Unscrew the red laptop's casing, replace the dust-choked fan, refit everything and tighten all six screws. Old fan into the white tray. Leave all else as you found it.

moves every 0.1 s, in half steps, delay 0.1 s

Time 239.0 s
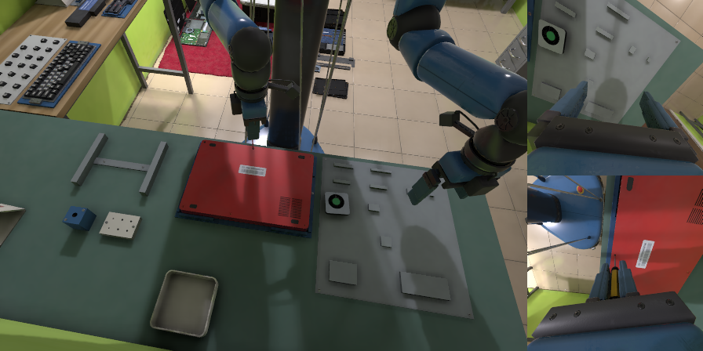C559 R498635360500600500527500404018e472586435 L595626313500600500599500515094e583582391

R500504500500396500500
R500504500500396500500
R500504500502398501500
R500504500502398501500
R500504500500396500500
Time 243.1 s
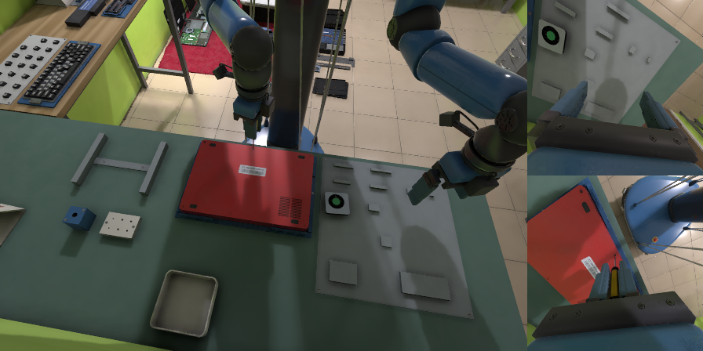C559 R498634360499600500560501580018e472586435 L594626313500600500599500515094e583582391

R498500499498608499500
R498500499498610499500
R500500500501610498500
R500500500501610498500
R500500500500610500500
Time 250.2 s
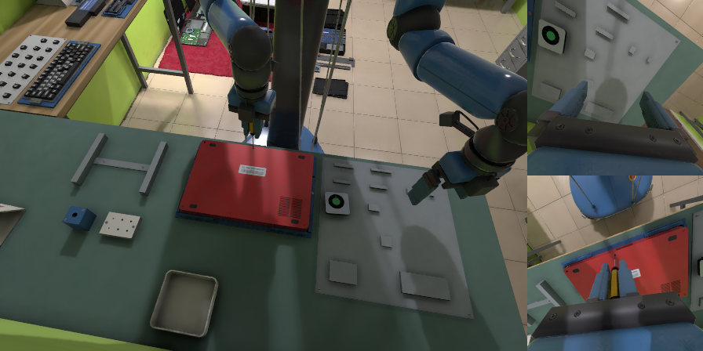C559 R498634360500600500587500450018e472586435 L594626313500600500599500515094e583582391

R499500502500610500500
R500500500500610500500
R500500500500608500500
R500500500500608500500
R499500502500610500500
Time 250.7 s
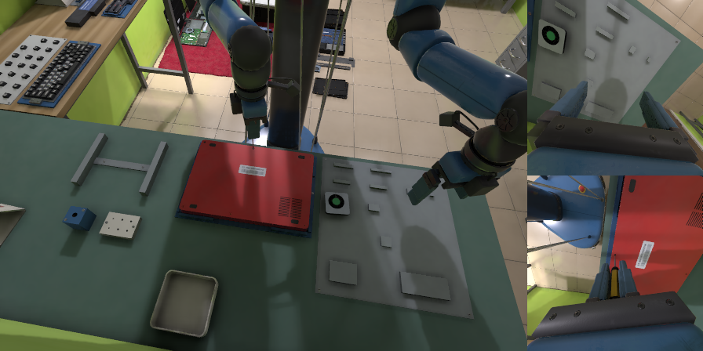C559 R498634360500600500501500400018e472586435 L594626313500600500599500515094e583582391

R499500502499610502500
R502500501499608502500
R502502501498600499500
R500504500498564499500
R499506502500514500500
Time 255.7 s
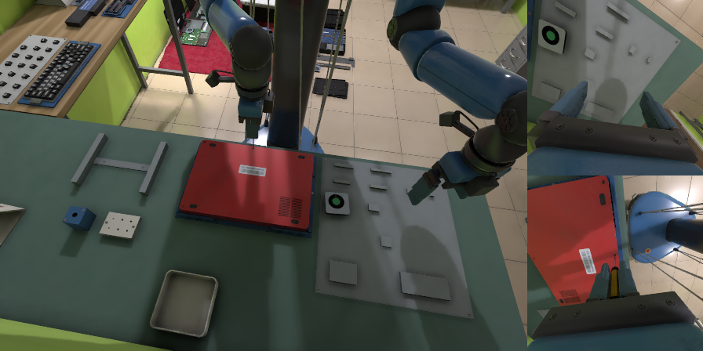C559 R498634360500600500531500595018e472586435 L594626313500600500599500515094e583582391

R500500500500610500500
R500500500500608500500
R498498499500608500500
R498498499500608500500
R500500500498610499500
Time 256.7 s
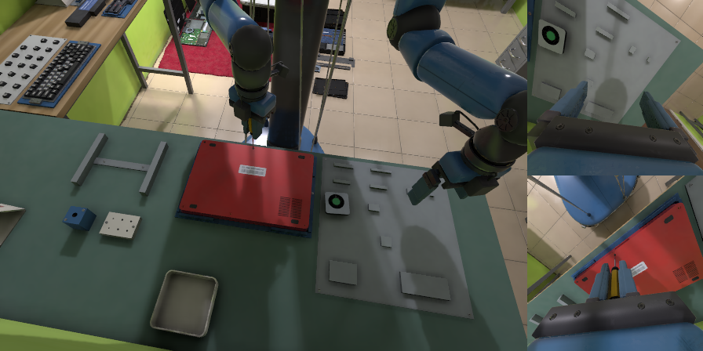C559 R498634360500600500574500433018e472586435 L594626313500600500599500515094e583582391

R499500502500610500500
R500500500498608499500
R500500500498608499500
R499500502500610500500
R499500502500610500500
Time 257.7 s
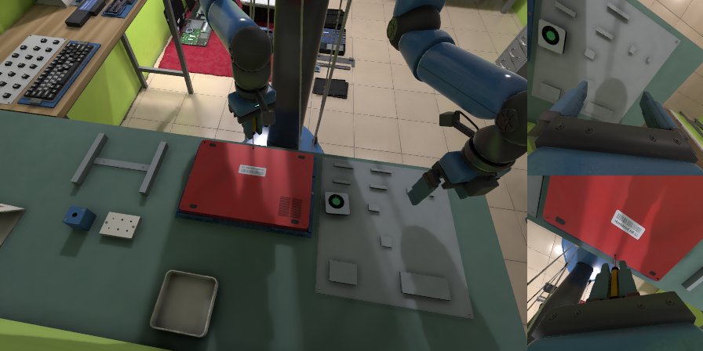C559 R498635360500600500416500445018e472586435 L594626313500600500599500515094e583582391

R500504500500412500500
R498504499500394500500
R498504499500388500500
R500504500500388500500
R500504500500388500500
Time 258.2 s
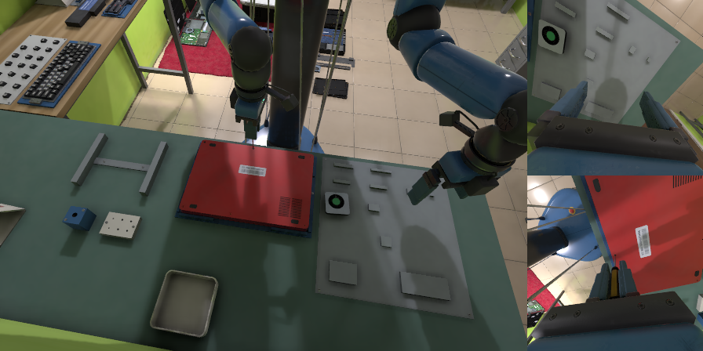C559 R498635360500600500495500400018e472586435 L595626313500600500599500515094e583582391

R500504500500388500500
R500504500500388500500
R500504500500388500500
R500504500500388500500
R500504500500388500500
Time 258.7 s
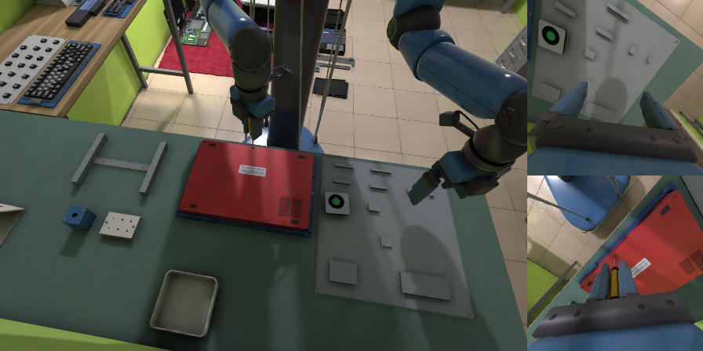C559 R498635360500600499584500446018e472586435 L594626313500600500599500515094e583582391

R500504500502390501500
R500504500502390501500
R500504500500388500500
R500504500500388500500
R502504501500388500500
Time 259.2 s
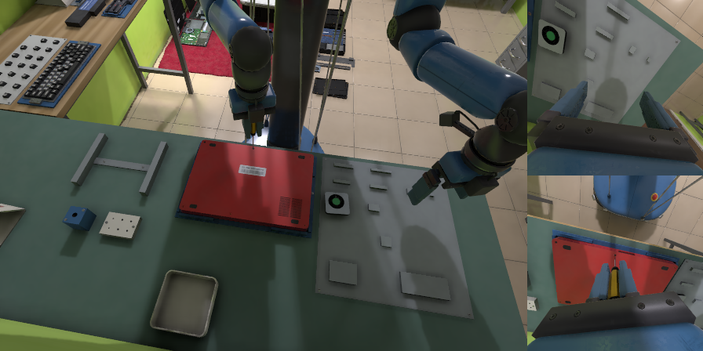C559 R498635360500600499589500545018e472586435 L595626313500600500599500515094e583582391

R502504501500388500500
R500504500500388500500
R500504500502388501500
R499504502500388500500
R499504502500388500500
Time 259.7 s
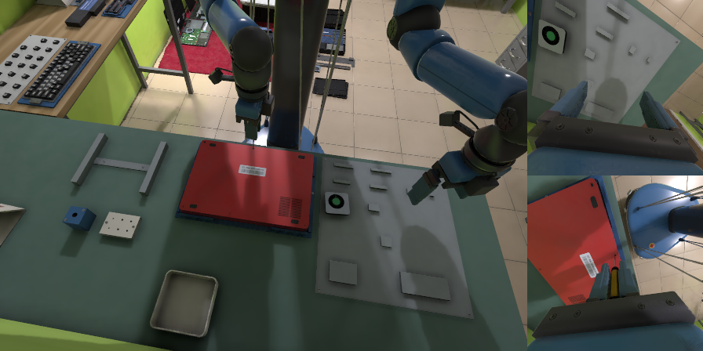C559 R499635360500600500516500599018e472586435 L595626313500600500599500515094e583582391

R499504502500388500500
R499504502500388500500
R499504502500388500500
R499504502502388501500
R499504502502390501500
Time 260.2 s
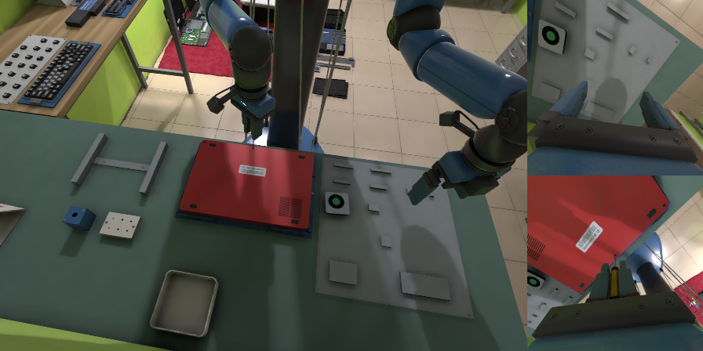C559 R498635360500600500417500555018e472586435 L594626313500600500599500515094e583582391

R499504502500390500500
R499504502500396500500
R499504502500434500500
hold
R500504500500494500500
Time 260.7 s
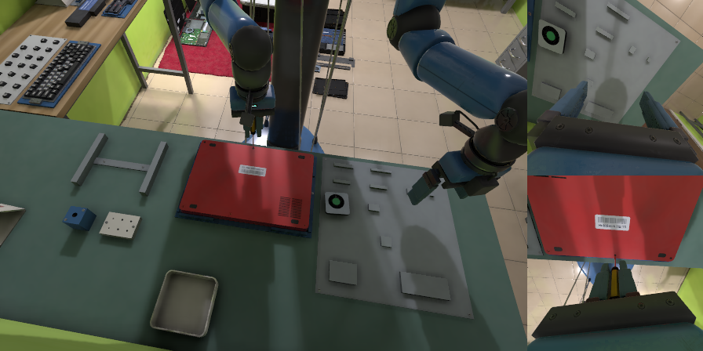C559 R498635360500600499401500489018e472586435 L594626313500600500599500515094e583582391

hold
hold
R500498500
R500494500500506500500
R500494500500546500500
R500498500500588500500
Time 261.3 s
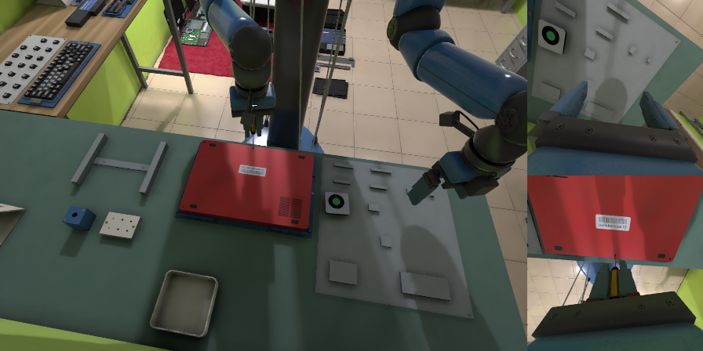C559 R498634360500600499400500495018e472586435 L594626313500600500599500515094e583582391

R500500500500604500500
R500500500500608500500
R500500500500610500500
R500500500500610500500
R500498500500608500500
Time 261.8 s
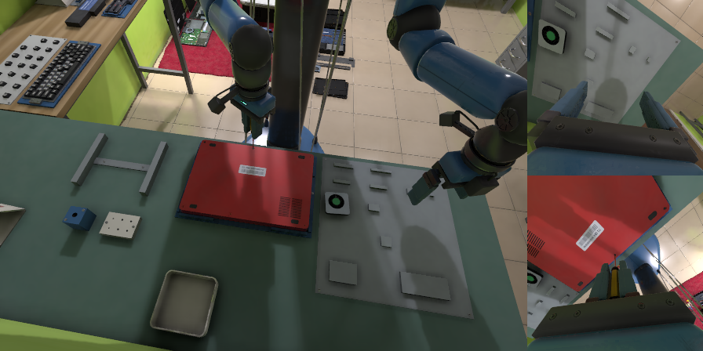C559 R498634360500600500442500582018e472586435 L594626313500600500599500515094e583582391

R500498500500608500500
R500500500500610500500
R500500500500610500500
R501500498500608500500
R500500500500608500500
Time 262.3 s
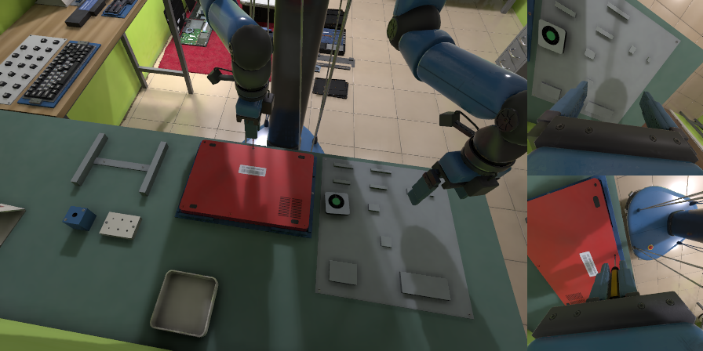C559 R498634360500600500541500591018e472586435 L594626313500600500599500515094e583582391

R500500500500610500500
R500498500500610500500
R500498500500608500500
R500500500498608499500
R498500499498608499500
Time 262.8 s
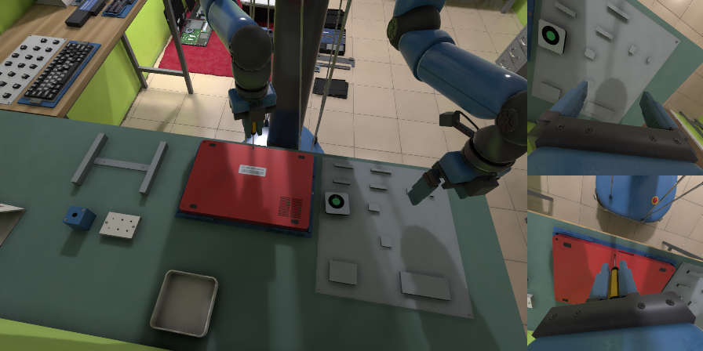C559 R498634360500600500599500510018e472586435 L594626313500600500599500515094e583582391

R497500501500610500500
R499500502500610500500
R500498500500610500500
R500498500500608500500
R499500502500610500500
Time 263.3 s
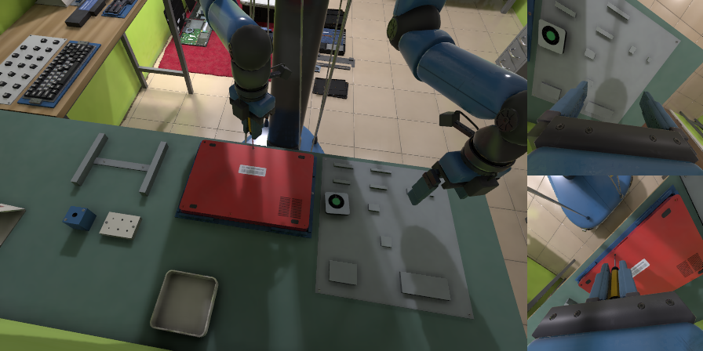C559 R498634360500600500559500419018e472586435 L594626313500600500599500515094e583582391

R499500502500610500500
R500500500498608499500
R500500500498608499500
R501500503500610500500
R501500503500610500500
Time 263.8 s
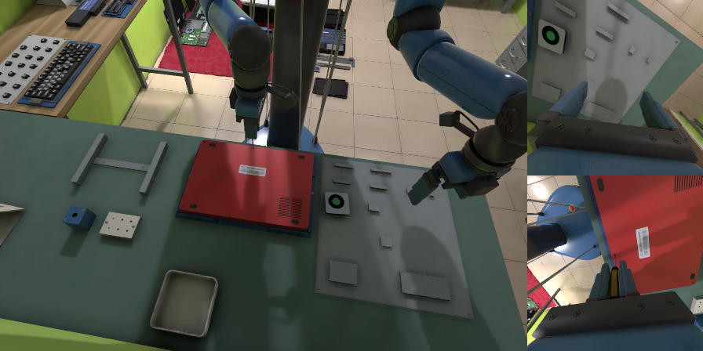C559 R498634360500600499460499408018e472586435 L594626313500600500599500515094e583582391

R500500500500602500500
R500504500500562500500
R500506500500514500500
R500504500500458500500
R500504500500412500500
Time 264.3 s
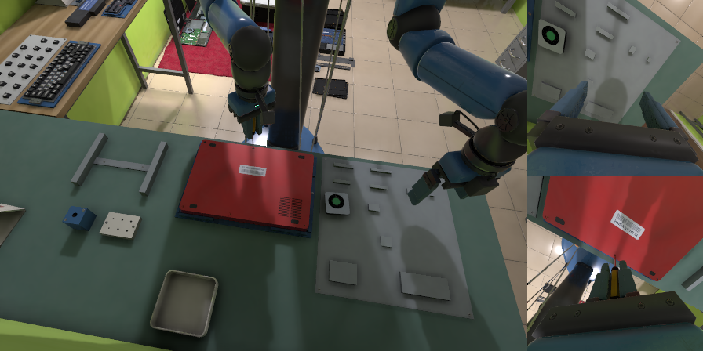C559 R498635360500600500419500441018e472586435 L594626313500600500599500515094e583582391

R500504500500392500500
R500504500500388500500
R500504500500388500500
R500504500500388500500
R500504500502390501500
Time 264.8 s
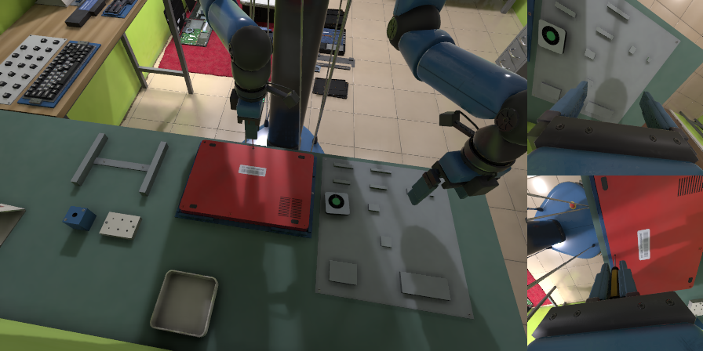C559 R498635360500600499506499400018e472586435 L594626313500600500599500515094e583582391

R500504500502390501500
R500504500500388500500
R500504500500388500500
R500504500500388500500
R500504500500388500500
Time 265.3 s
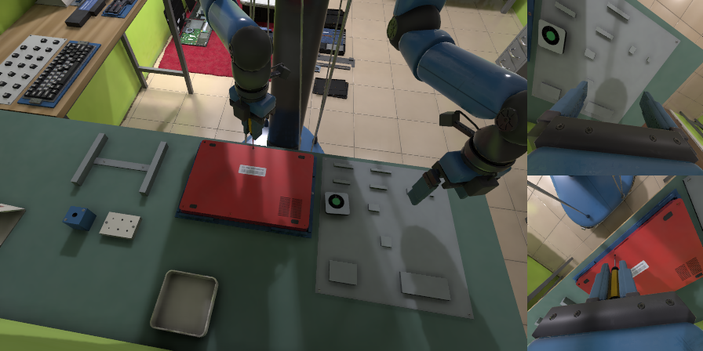C559 R498635360500600499589500454018e472586435 L595626313500600500599500515094e583582391

R500504500500388500500
R500504500502388501500
R500504500500388500500
R500504500500388500500
R500504500500388500500
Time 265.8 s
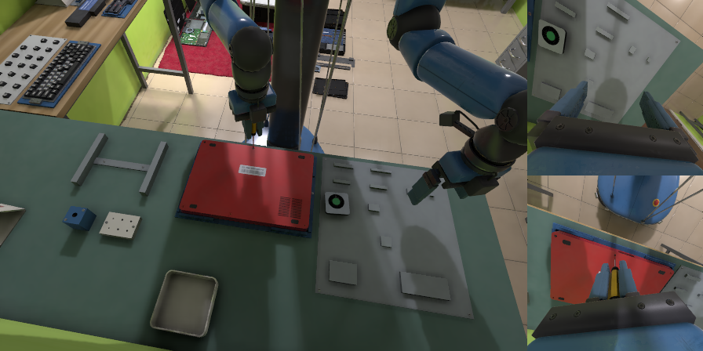C559 R498635360500600500584500554018e472586435 L595626313500600500599500515094e583582391

R500504500500388500500
R499504502500388500500
R499504502500390500500
R499504502500390500500
R499504502500388500500
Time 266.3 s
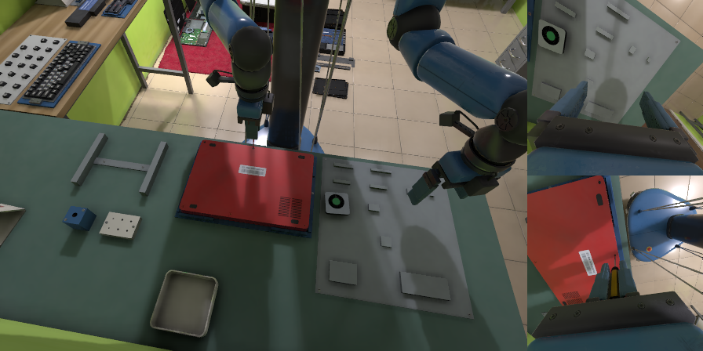C559 R498635360500600500496500600018e472586435 L595626313500600500599500515094e583582391

R499504502500388500500
R500504500500388500500
R500504500500388500500
R499504502500388500500
R499504502500388500500
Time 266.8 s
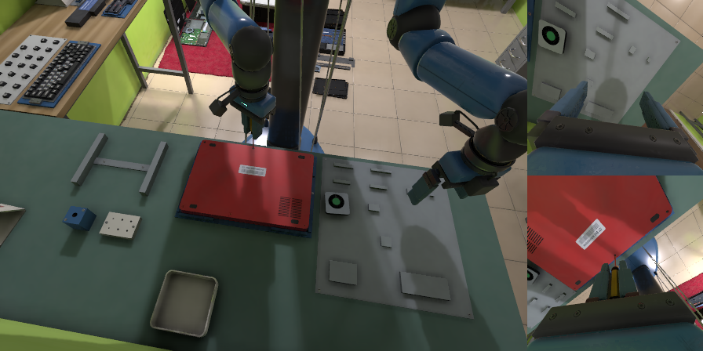C559 R498635360500600500411500546018e472586435 L594626313500600500599500515094e583582391

R500504500500396500500
R500504500500436500500
R500504500500476500500
hold
hold
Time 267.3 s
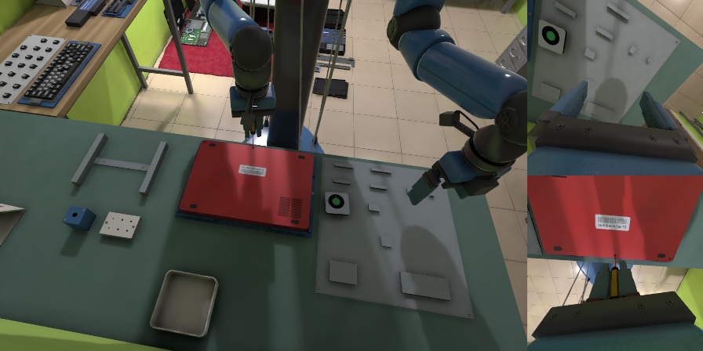C559 R498635360499600500401499489018e472586435 L594626313500600500599500515094e583582391

R500498500
R500494500501506498500
R499496502500544500500
R500498500500586500500
R502498501498606499500
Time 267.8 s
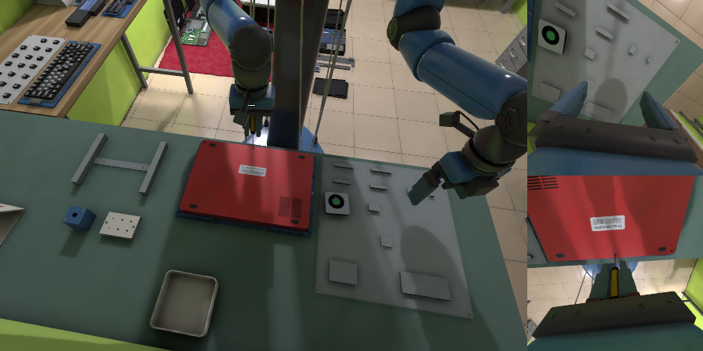C559 R498634360500600500402500522018e472586435 L594626313500600500599500515094e583582391

R502498501500610500500
R500500500500608500500
R501500498500608500500
R500500500500610500500
R500500500500608500500
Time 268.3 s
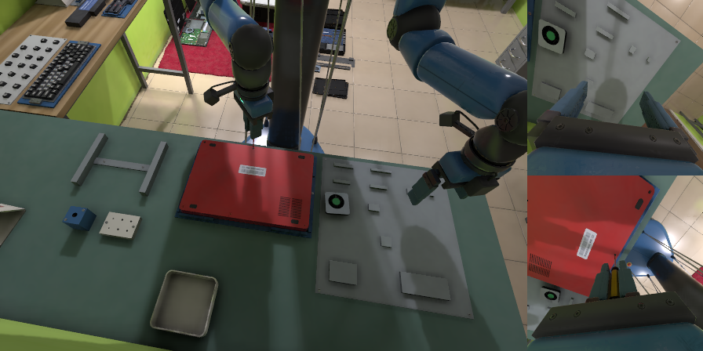C559 R499634360500600500460500592018e472586435 L594626313500600500599500515094e583582391

R500500500500608500500
R500500500500610500500
R500498500500610500500
R500498500500608500500
R500500500500608500500
